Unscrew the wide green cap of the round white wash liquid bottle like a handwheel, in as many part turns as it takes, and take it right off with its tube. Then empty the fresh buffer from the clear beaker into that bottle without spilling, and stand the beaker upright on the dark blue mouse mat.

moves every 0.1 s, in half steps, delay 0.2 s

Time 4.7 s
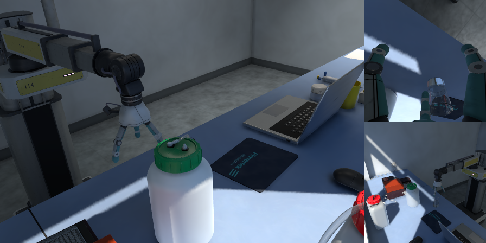C527 R454628454500600500576500565142t500418647i571541647m429541647e436567470

hold
R500496500
R500490500e500490500
R500478500e500478500
R500466500e500466500
R500454500e500458500
R500446500e500454500
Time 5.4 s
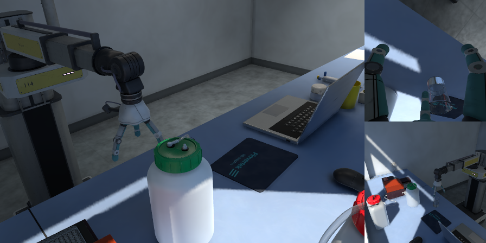C527 R454624454500600500576500565142t500418647i571541647m429541647e436563470

R500438500e500452500
R500438500e500452500
R500440500e500452500
R500440500e500454500
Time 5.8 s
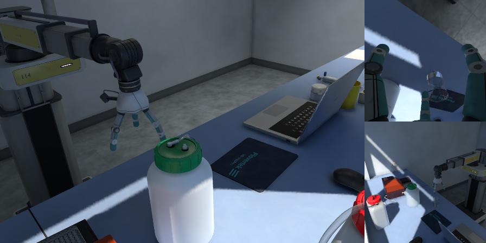C527 R454614454500600500576500565142t500418647i571541647m429541647e436553470

R500438500e500454500
R500440500e500452500
R500440500e500452500
R500440500e500452500
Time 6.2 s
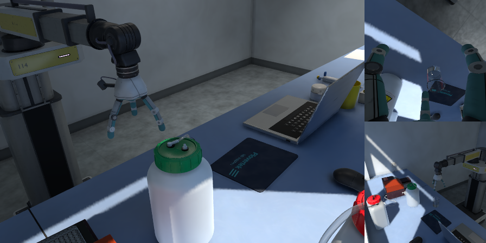C527 R454606454500600500576500565142t500418647i571541647m429541647e436543470

R500438500e500452500
R500440500e500452500
R500440500e500452500
R500438500e500452500
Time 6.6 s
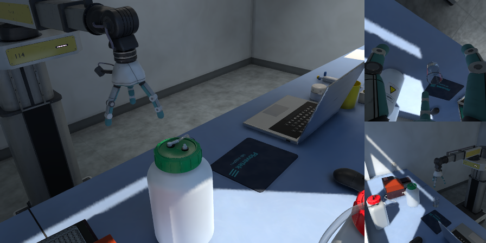C527 R454596454500600500576500565142t500418647i571541647m429541647e436533470

R500438500e500452500
R500440500e500452500
R500442500e500452500
R500448500e500452500
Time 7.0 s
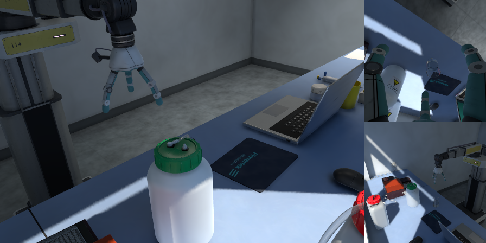C527 R454584454500600500576500565142t500418647i571541647m429541647e436523470

R500456500e500458500
R500472500e500472500
R500488500e500488500
hold
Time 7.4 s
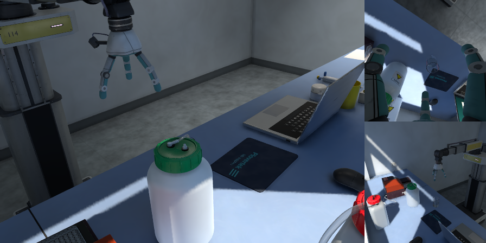C527 R454576454500600500576500565142t500418647i571541647m429541647e436514470

hold
R505502489500522500500t500501500i499499500m501499500
R512500475500548500500t500505500i496498500m504498500
R520500459500578500500
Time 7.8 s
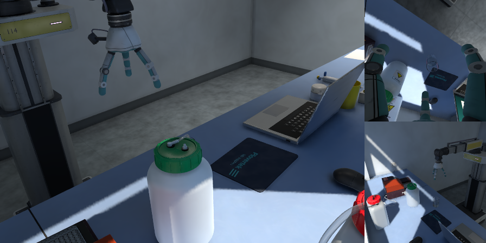C527 R455576454500600500579500561142t500418647i571541647m429541647e437514470

R526500448500598500500t500504500i496498500m504498500
R530500443500610500500t500503500i497498500m503498500
R531500442500612500500t500503500i497498500m503498500
R531500442500614500500t500503500i497498500m503498500
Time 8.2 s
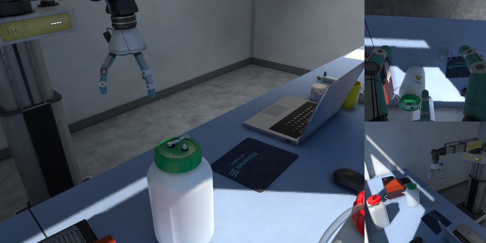C527 R460576444500600500600500503135t500424647i565538647m435538647e442514461

R528500443498614499500i500500499m500500499
R530500443498612499500t500510502i486492502m514492502
R530500443500612500500t500499500i500500499m500500499
R531500442501614498500t500502500i495497501m505497501
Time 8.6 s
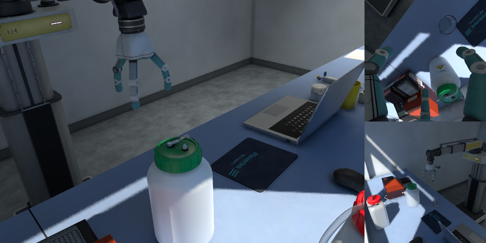C527 R467576431500600500565500424119t500431648i558533648m442533648e449514450

R529500441501614498500t500496499i506503499m494503499
R528500443498612499500t500499499
R530500443500612500500
R531500442500614500500
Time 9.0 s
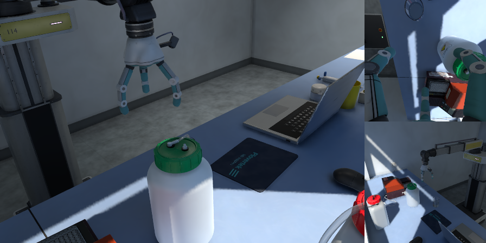C527 R472576421500600500502500400125t500428647i561535647m439535647e455514438

R531500442500614500500
R529500441498612499500
R530500443498612499500
R528500443500614500500
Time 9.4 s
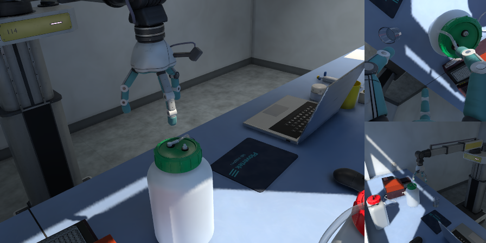C527 R479576409500600500430500429127t500428647i562536647m438535647e462514426

R530500443500614500500
R531500442500612500500
R530500443498608499500
R525500454498592499500
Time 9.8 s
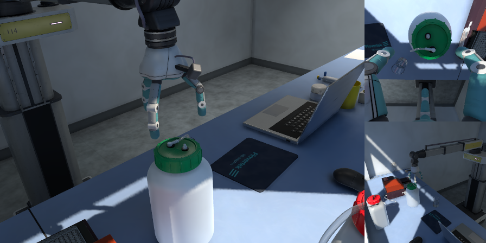C527 R485576397500600500400500500127t500428647i562536647m438535647e468514415

R517500466501568498500
R509498482501538498500
hold
hold
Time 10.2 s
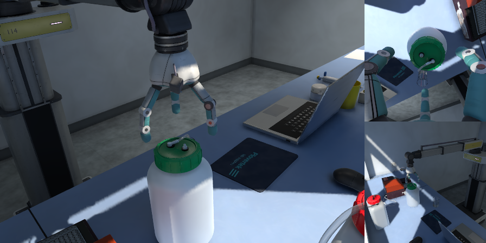C527 R489576390500600500412500548127t500428647i562536647m438535647e472514407

hold
hold
R500502500
R500510500e502510501
R500526500e502526501
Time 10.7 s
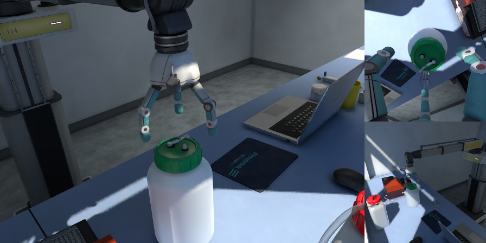C527 R489576390500600500412500548127t500428647i562536647m438535647e472514408

R500544500e502540501
R500556500e502548501
R500560500e502548501
R500560500e502548501
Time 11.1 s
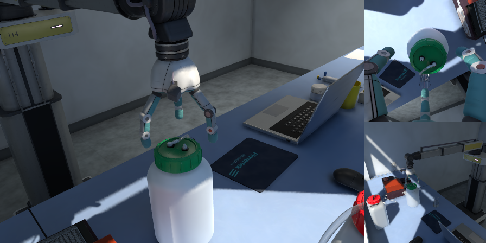C527 R489582390500600500412500548127t500428647i562536647m438535647e472521408

R500556500e500548500
R500542500e500542500
hold
hold
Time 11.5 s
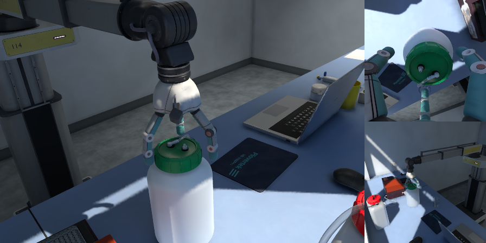C527 R489592390500600500412500548127t500428647i562536647m438535647e472531408

hold
hold
hold
R492500503
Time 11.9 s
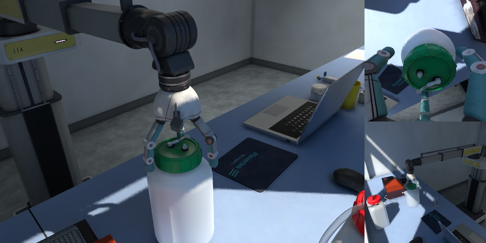C527 R489593390500600500412500548127t500428647i562536647m438535647e472532408

R484500505t500504500i499500500m501500500
R487500505t500508500i496498500m504498500
Rt500510500i493496500m507497500
Rt500510500i491495500m509495500
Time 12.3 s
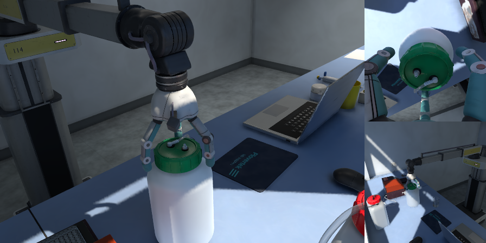C527 R487593391500600500412500548124t500432647i561535647m439535647e470532408

Rt500507500i491495500m509495500
Rt500505500i491495500m509494500
Rt500504500i491495500m509494500
Rt500505500i490495500m510494500
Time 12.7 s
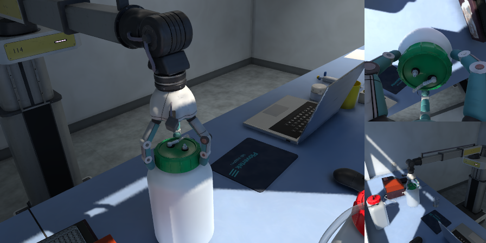C527 R487593391500600500412500548101t500442647i551529647m449529647e470532408

Rt500502501i492495500m508496500
Rt500520499i470482494m529484494
Rt500538492i451472480m548473480
Rt500544489i446469474m553470474
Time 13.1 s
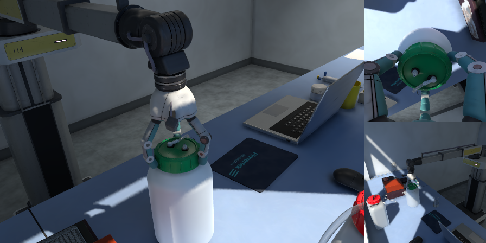C527 R487593391500600500412500548093t500444647i547527647m454526647e470532408

hold
Rt500542489
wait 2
R499496502
R499484502e502486501
R499472502e502474501
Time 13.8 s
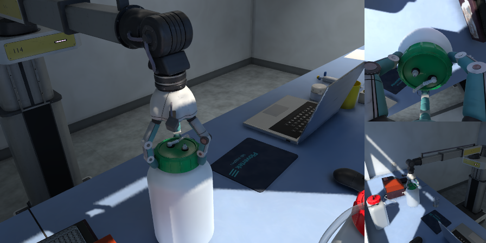C527 R487593391500600500412500548091t500445647i546527647m455526647e470532408

R496466503e501470498
R496460505
R496476503e500494500
Re502506501
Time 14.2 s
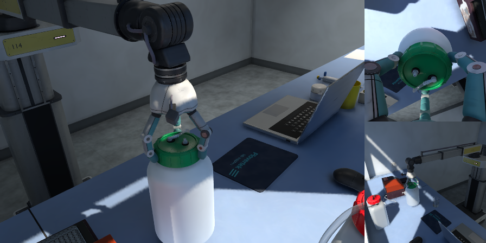C527 R487588391500600500412500548091t500445647i546527647m455526647e470526409

Re502516501
Re502512501
hold
Re502512501
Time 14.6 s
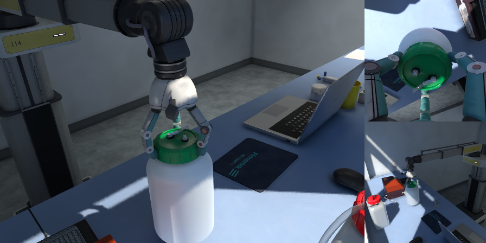C527 R487587390500600500412500548091t500445647i546527647m455526647e470525408

Re502512501
Re502514501
R503496513e507514508
R513496524500498500500
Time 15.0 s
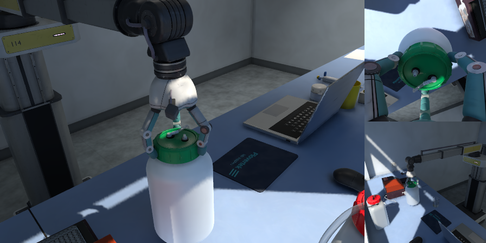C527 R487587390500600500412500548091t500445647i546527647m455526647e470525408

R527494540500494500500e526512533
R537494552500492500500e536512544
R550494567498490499500e545512558
R558496577498488499500e551512568
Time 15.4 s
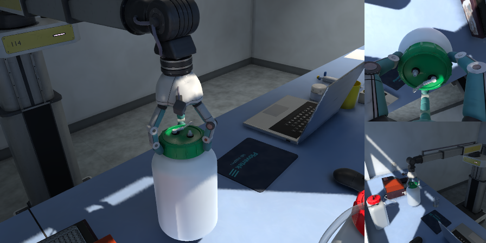C527 R492587397500600500411499545091t500445647i546527647m455526647e475525414

R563494585501488498500
R565494585501488498500e559512571
R563494585500488500500e559512571
R564496583500486500500e560514572
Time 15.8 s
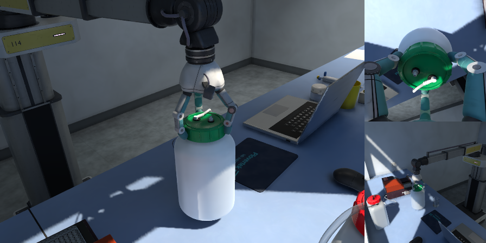C527 R507587415500600500407500537091t500445647i546527647m455526647e486525429

R563496585500486500500e559512571
R563494585501486498500e558512573
R563494585499488497500e558512573
R561494584500488500500e560512572
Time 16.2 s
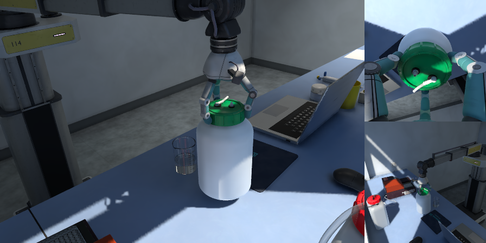C527 R518587429500600500404500529091t500445647i546527647m455526647e498525443

R562496582500488500500e560512572
R562494582500488500500
R556494577499488497500e554512567
R548494566499490497500e546512556
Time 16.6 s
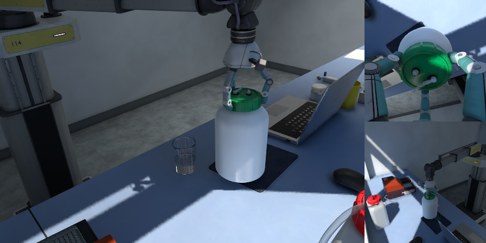C527 R532587446499600500402499521091t500445647i546527647m455526647e510525458

R533496547500492500500e533514541
R523494534e528512529
R511494519500498500500e514512516
R502494510e505512509
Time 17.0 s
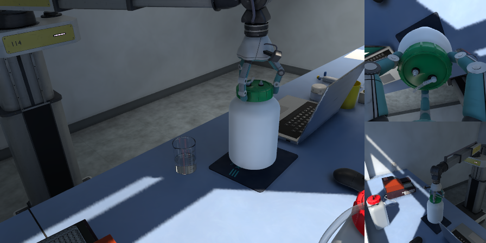C527 R540587456500600500401500515091t500445647i546527647m455526647e518525467

Re501512503
Re499512502
Re499512502
Re499512502
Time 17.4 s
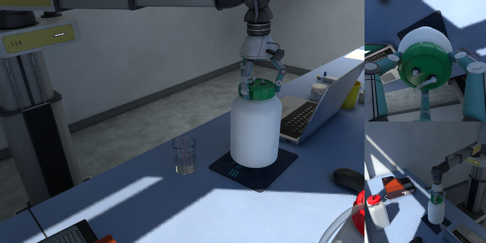C527 R541587457500600500401500515091t500445647i546527647m455526647e518525468

Re499512502
R495502502e500518500
R495516502e499526502
R496530503e500536500
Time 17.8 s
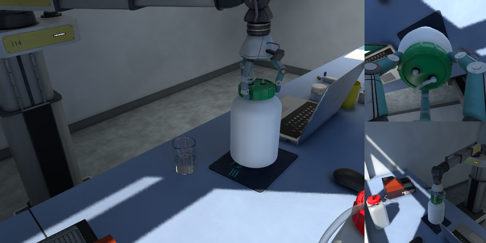C527 R541588457500600500401500515091t500445647i546527647m455526647e518526468

R497534501e502542501
R497524501e500542500
Re500524500
Re499516502
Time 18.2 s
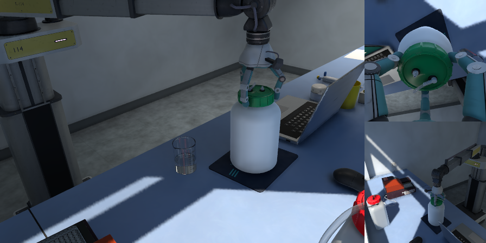C527 R540593458501600500401501515091t500444646i546526646m455525646e519532468

Re499512502
Re499514502
Re499514502
hold
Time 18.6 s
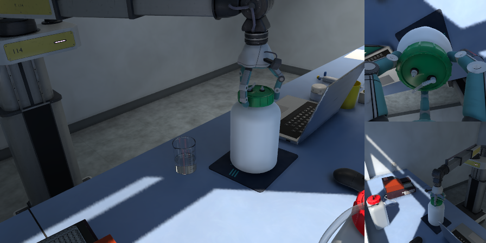C527 R540593458501600500401501515091t500443646i546525646m455524646e518532468

hold
R502506496501488503500e500512500
R503506495501478503500e499512497
R503506495499470502500e499512497
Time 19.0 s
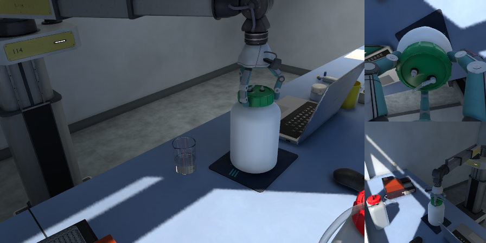C527 R540593457501600500401501511091t500443646i544526646m454523646e519532468

R504504495499466502500
R504504497501460503500t500543490i454468477e503512499
R504504500501456503500e504512500
R504504502498454504500e505514504
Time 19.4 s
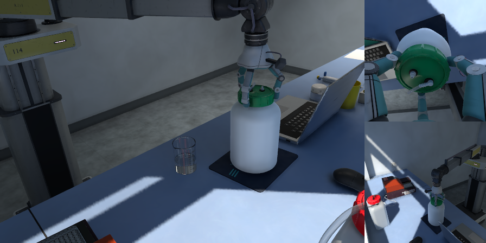C527 R540593456501600500400501494091t500443646i536531645m447518645e518532467

R505504504498452504500e505512507
R504504506498450504500e505512507
R504504506498452504500e502512510
R502504510498452504500e501512512
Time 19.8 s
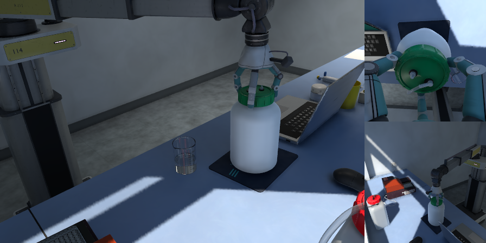C527 R540593456502600500407502464091t500443646i538530645m448519645e518532466

R500504509498454504500e500512513
R500504509498454504500e498512513
R501504507498456504500e499512511
R501504507499458502500e499512511
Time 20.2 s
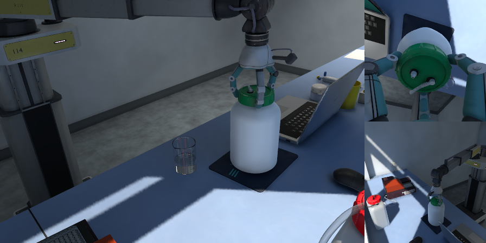C527 R540593457501600500419501441091t500444645i543528645m453524645e519532467

R501504507499460502500e497512510
R502504505499466502500e499512511
R502504505498474504500m552472477e500512509
R500504504498484504500e500512509
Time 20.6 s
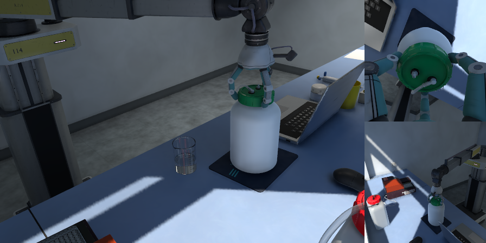C527 R540593457501600501437501423091t500445645i545528645m454525645e518532467

Re497512510
Re498512508
R500504504499498502500e498512508
Re498512508
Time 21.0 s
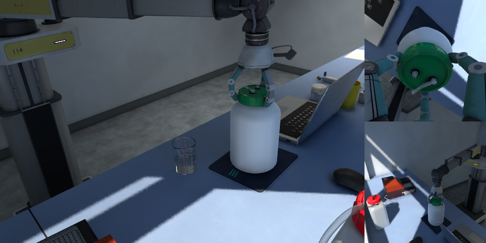C527 R540593457501600500442501419091t500445645i545528645m455525645e519532467

Re498512508
Re500512509
R502494505
R502480505
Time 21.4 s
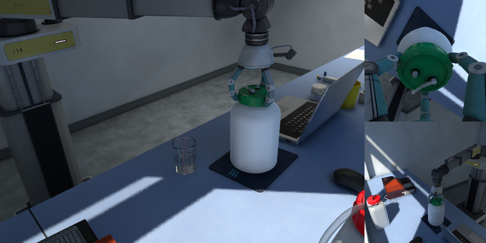C527 R540593457501600500442501419091t500445645i545528645m455525645e518532467

R500468504
R496460505
Ri448469475e499490502
R495488502e499504502
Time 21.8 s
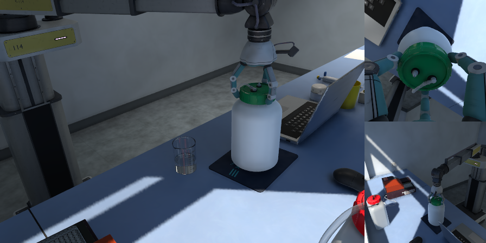C527 R541588458500600500443500418091t500445646i546527646m455526646e519527468

Re500512500
Re502512501
Re500510500
R495492502
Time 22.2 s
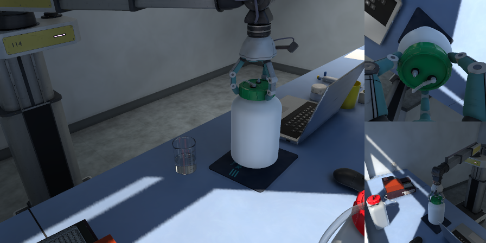C527 R541588458500600500442500418091t500445646i545527646m455526646e519526468

Re500510500
Re500512500
Re498514499
R495496502e498514499
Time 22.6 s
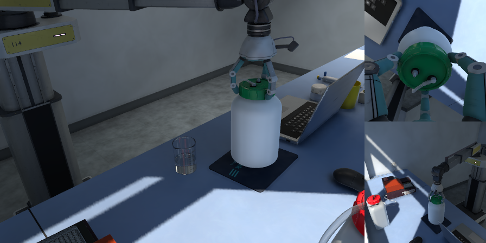C527 R541588457500600500442500418091t500445646i545527646m455526646e519526468

Re498514499
R491496496e494514495
R483494485500502500500e487512485
R468494469500506500500e476512472
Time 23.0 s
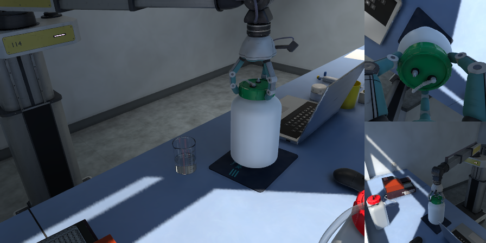C527 R541588457500600500443500418091t500445646i545527646m455525646e518526468

R458494455498508499500e464512460
R447494440498510499500e454512448
R437494429500512500500e447512436
R431494422500512500500e441512429
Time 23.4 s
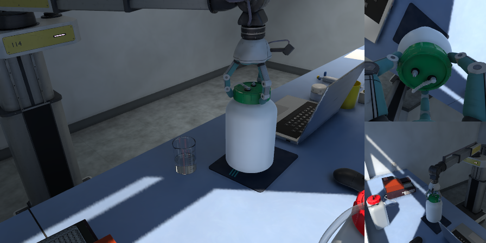C527 R534588448500600500439500421091t500445646i545527646m454525646e512526460

R428496420500512500500e439512430
R430494421498512499500
R430496421498514499500e439512430
R430494421500514500500
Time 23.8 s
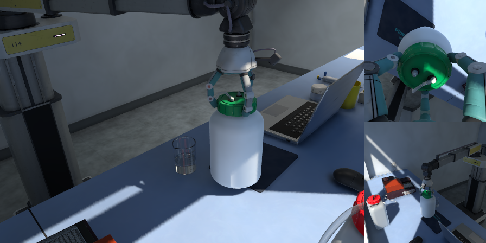C527 R519588430500600500431500428091t500445646i545527646m454525646e500526446

R430496421500514500500e440512426
R430494421500512500500
R431496422498512499500e441514429
R430494421498512499500
